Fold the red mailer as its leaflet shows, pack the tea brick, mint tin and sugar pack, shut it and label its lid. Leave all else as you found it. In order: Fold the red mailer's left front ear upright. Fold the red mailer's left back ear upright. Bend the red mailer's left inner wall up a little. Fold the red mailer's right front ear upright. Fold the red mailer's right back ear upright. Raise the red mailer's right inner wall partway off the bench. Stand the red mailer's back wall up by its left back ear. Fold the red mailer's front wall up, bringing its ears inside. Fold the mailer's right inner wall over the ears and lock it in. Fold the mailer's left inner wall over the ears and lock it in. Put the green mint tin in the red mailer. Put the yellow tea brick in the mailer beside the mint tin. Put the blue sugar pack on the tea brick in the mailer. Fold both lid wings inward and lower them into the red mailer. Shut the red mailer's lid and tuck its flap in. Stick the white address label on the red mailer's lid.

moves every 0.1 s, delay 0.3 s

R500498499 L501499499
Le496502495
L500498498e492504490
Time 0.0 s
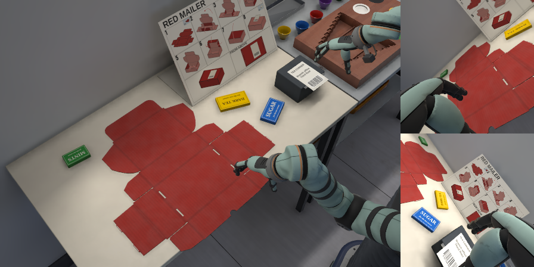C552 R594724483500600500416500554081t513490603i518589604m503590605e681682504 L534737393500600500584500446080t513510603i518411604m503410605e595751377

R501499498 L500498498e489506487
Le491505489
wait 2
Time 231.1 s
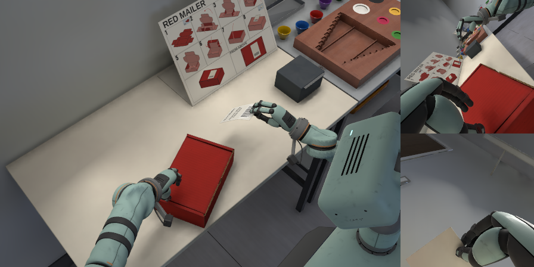C552 R533731442419534548467406512000t513535603i517543604m503541605e643766406 L480746390509598519458521412030t513482604i517439605m504439605e459687293

R462500467501493500500
R464504467502494500500
R468510470502494500500
R481520481
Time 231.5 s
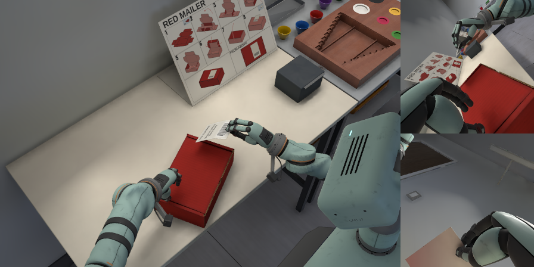C552 R516731426414532541468406506000t513535603i517543604m503541605e627770405 L480746390509598519458521412030t513482604i517439605m504439605e459687293

R496528492500498500500
R505526497
R507520498
R505511498
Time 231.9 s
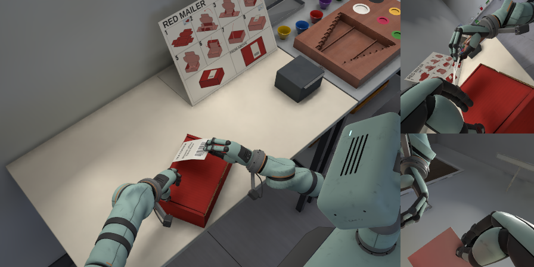C552 R502736414412531535468405502000t513535603i517543604m503541605e616774397 L480746390509598519458521412030t513482604i517439605m504439605e459687293

hold
R501500501
hold
hold
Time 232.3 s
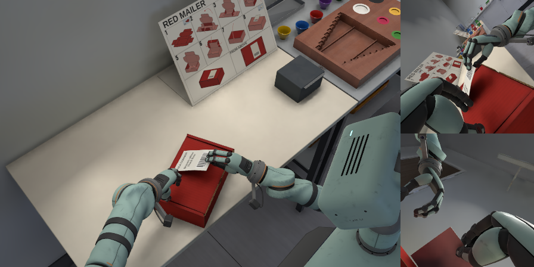C552 R504745413411531534468405502000t513535603i517543604m503541605e620776387 L480746390509598519458521412030t513482604i517439605m504439605e459687292

hold
hold
hold
R502498501 L501498500
hold
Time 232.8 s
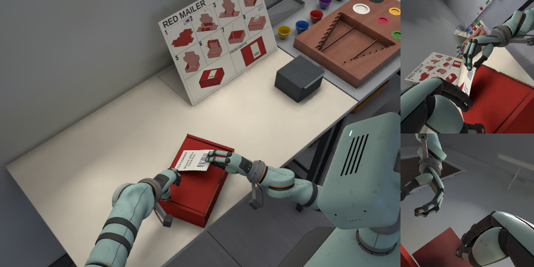C552 R504745413411531534468405502000t513535603i517543604m503541605e620776387 L480746390509598519458521412030t513482604i517439605m504439605e459687293

hold
hold
R502504498501500500500 L504500510498500501500
R503509497502501499500 L507503522496500503500
R504511498502501499500t499516493i499490496m501493496 L510505531495500504500e506494542
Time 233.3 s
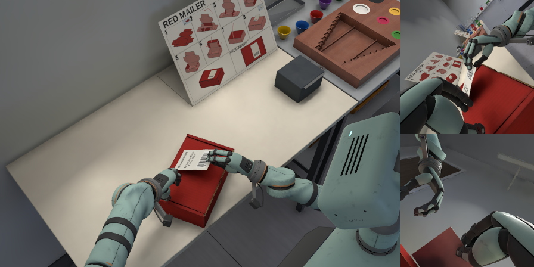C552 R504745413411531534467405502000t513535603i517543604m503541605e620776388 L480746390509598519458521412030t513482604i517439605m504439605e459687293

R504510498502500499500 L512505538494501504500e510495549
R504506498 L512506541493501504500e514499552
L512507540493500504500
L511512534494500504500
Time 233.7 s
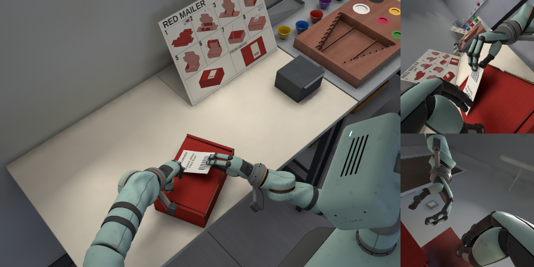C552 R505749412412531536467406500000t513535603i517543604m504541605e621777383 L482748398507599514458516411030t513482604i517439605m504439605e460685304

L509516527495501504500
L505514515
L502509504
L500506499t499500500m499500500
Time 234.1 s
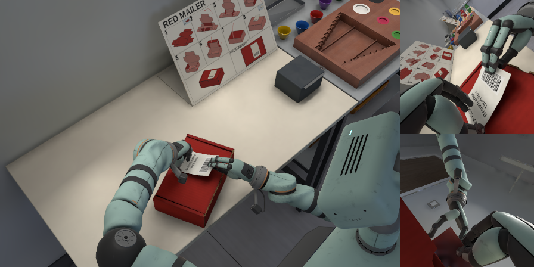C552 R506751412412531536466406499000t513535603i516543605m505541605e622777381 L486753415502600503456503410030t513482604i517439605m504439605e466686325

Rt500513495i500492497m499494497 Lt499499500
Rt500504499i500497499m500498499 Li500501500
Rt500499500i500501500m500501500 Lt499494499i500504499m500501500
Rt500499500i500501500 Lt500489498i500507498m500503499
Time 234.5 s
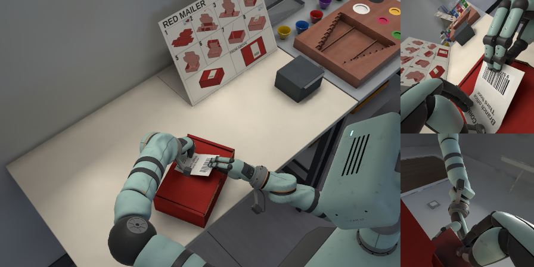C552 R506750412412531536466406499000t512534603i516543605m505541605e621777381 L487756419499600500455500411031t514483604i517439605m504439605e469689331

Rt500498500i500502500m500502500 Lt500486497i500509498m500504499
Rt501498500i500503500m501503500 L500505499i500506499
Rt502494500i500506500m501508500 Lt500493499i500501500
Rt502491500i501508500m500510500 Lt500498501i500497501m500500501
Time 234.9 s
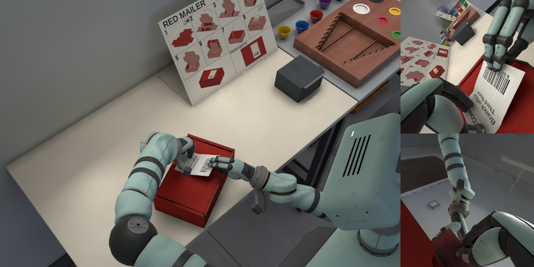C552 R506750412412531536466406499000t512533604i516544605m504542606e621777381 L487756419499600500455500411028t514482604i517443604m503440605e469689331

Rt501490500 Lt500503501i500495501
Rt501492500 Lt500505502i500495502m500498502
Rt501494501m499502500 Lt500506501i500495501
Ri501501501 Lt499507502
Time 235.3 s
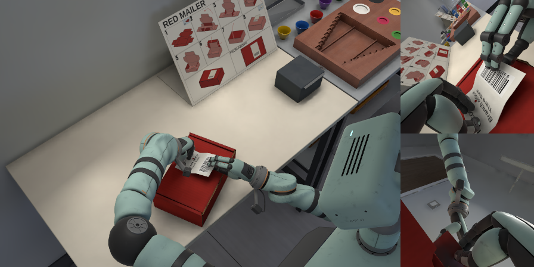C552 R506751412412531536466406499009t512528604i516549605m505549605e621777381 L487756420499600501455500411014t513472602i517448603m503443603e469689331

Lt499507502i500495501m500497501
Rt500501500 L500504498499500500500
Rt500502500 Lt499507501
Rt499503500 Li500496501
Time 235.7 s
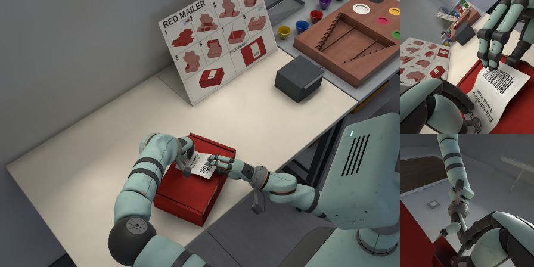C552 R506750412412531536466406499022t513519605i517553605m504553605e621777381 L487756420499600501455501411016t513473603i517445604m503443604e469689331

Rt499503500
Rt499503500 Lt500506501
hold
R499499500t500502500
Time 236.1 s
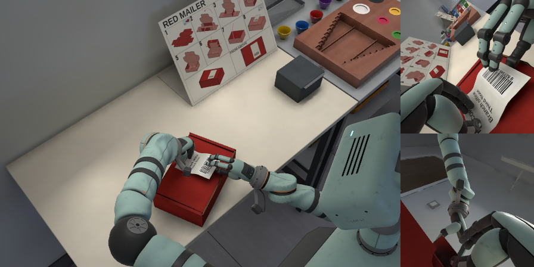C552 R506750412412531536466406499021t513520605i518554606m504553605e621777381 L487756420499600501455500410019t513475603i517444604m503442604e469689331

R499499501
hold
Rt500501499
hold
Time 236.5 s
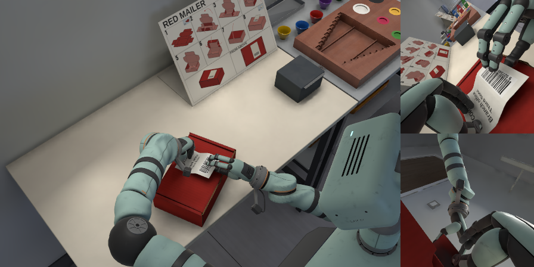C552 R506751412412531536466406499018t512523605i518554606m504553605e621777381 L487756420499600501455500411020t513476603i517444604m503442604e469689331

hold
R511496494
R523494492t500496500i500503500m500504500
R530493504t500490500i500509500m500509500
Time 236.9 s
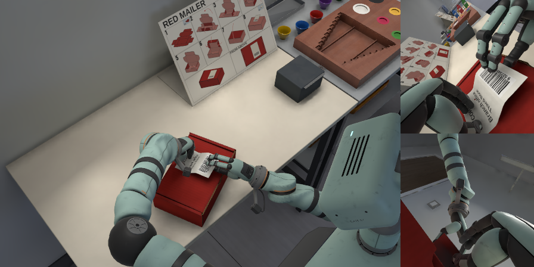C552 R506751412412531536466406499017t513524604i518554606m504553605e621777382 L487756420499600501455500411021t513476603i517444604m503442604e469689331

R531494520t500486501i500514500m500514500 L501503498
R528496534t500490501 L503492498499501500500
R524497542 L507483496500502500500
R522496544 L520492493500503500500t500503501e501489498
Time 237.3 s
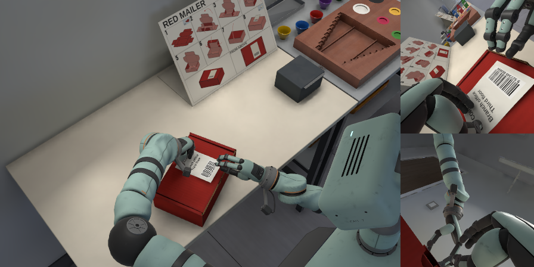C552 R514749412412532536466406499023t513521604i518556606m504557605e630776382 L487756420500600501455501411021t513477603i517443604m503442604e469689331

R521496542 L530509489500503500500i500499500m500499500e503494503
R519497536 L521513492500502500500e502502503
R514498528 L507509497e501506503
R507498516 L501506498
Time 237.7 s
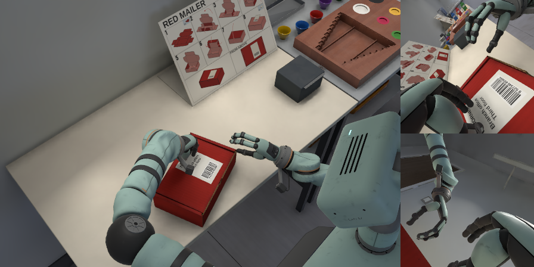C552 R525748429412532535466406499044t513511605i518568606m504568605e639772394 L491753418500600500453500412027t513480604i517440605m503440605e469686330

R502499505 L500503498
L502493498
L506484496i501500500
L518492490
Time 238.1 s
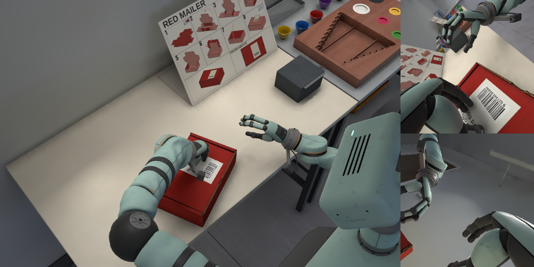C552 R531747442412531536466406499044t513511605i518568606m504568605e643769400 L497756417499600500451500413030t511482604i517440605m503439605e470685331

L527508485
L520513489e505495506
L507509496e503501505
L501505499
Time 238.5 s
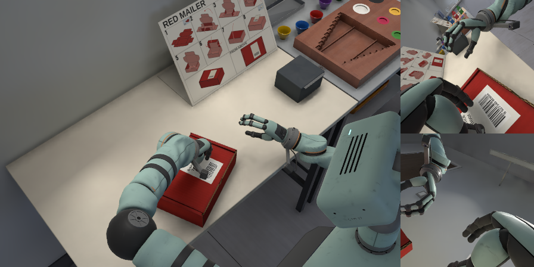C552 R531747442412531536466406499044t513511605i518568606m504568605e643769400 L500754415499600500451500413030t513482605i518439605m503439605e470681330

hold
L499505499
Lt501499500
Li499500500
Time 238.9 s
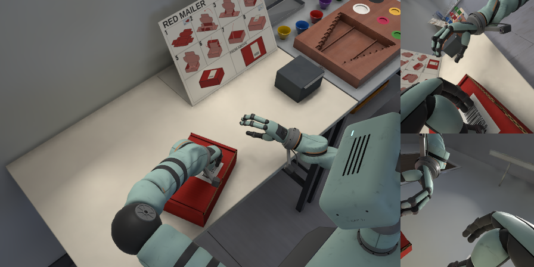C552 R531747442412531536466406499044t513511605i518568606m504568605e643769400 L506757413499600500451500413030t512483604i518439605m503439605e472679332

hold
L499503499m501500501
L498492498502498499500
L497480495504496498500t501502500i500496500m501496501
L492473482505495498500t500509500i500491500m500491500
L486474467506494498500t500515500i500486500m500486500
L482481457507494497500t500515500i500486500m499487499e490475456
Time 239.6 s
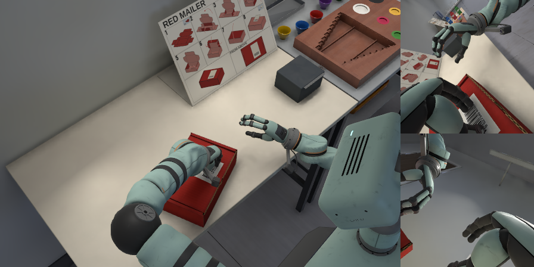C552 R531747442412531536466406499044t513511605i518568606m504568605e643769400 L505756413500600501452501412030t513482604i517439605m504439605e471678331

L479488454506494497500e491480453
L479490454505494497500e487496446
L480491454505494497500m500498500e484512437
L480491454505493498500e490513436
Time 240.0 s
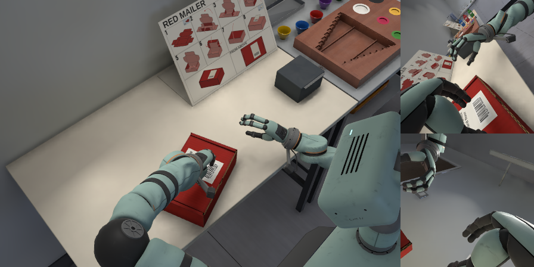C552 R531747442412531536466406499044t513511605i518568606m504568605e643769399 L500746401503599511460511409054t513494605i517427605m504427606e468666316

L480492454505494498500
L484492460504495498500
L487494468503495499500
L493497482
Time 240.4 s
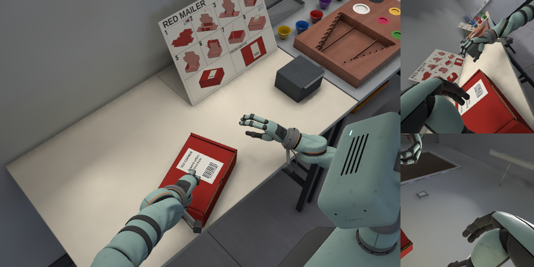C552 R530747442412531536466406499044t513511605i518568606m504568605e643769400 L491741381505598520470520407064t513499604i517422605m503423605e464667290

hold
hold
L501499500500500500500
hold
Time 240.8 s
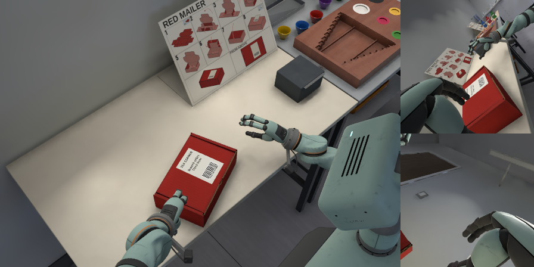C552 R531747442412531536466406499044t513511605i518568606m504568605e643769400 L485739368506596526476526406064t513499604i517422605m503422605e466670271

hold
hold
hold
L501499501
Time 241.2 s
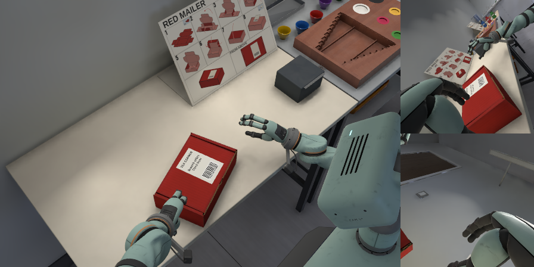C552 R530747442412531536466406499044t513511605i518568606m504568605e643769400 L485739368506597525477526406064t513499604i517422605m503422605e467670270

hold
hold
hold
hold
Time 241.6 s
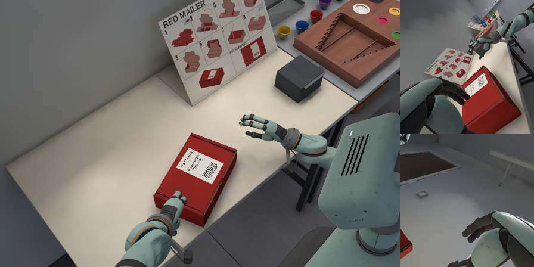C552 R531747442412531536466406499044t513511605i518568606m504568605e643769400 L485739368506597525477526406064t513499604i517422605m503422605e466670271

hold
hold
hold
hold
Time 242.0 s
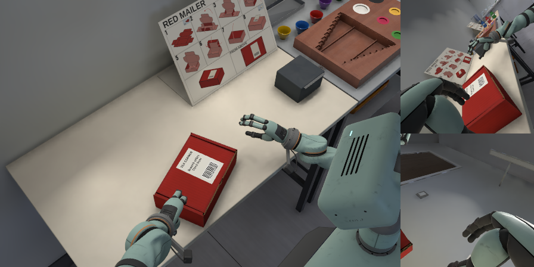C552 R531747442412531536466406499044t513511605i518568606m504568605e643769400 L485739368506597525477526406064t513499604i517422605m503422605e466670271

hold
hold
hold
hold
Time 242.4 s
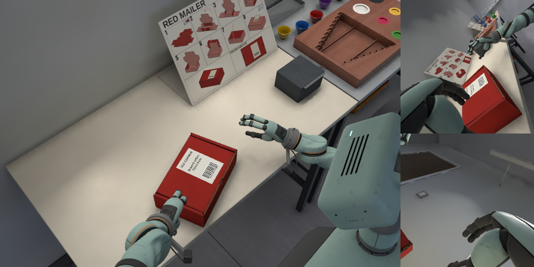C552 R531747442412531536466406499044t513511605i518568606m504568605e643769400 L485739368506597525477526406064t513499604i517422605m503422605e466670271

done
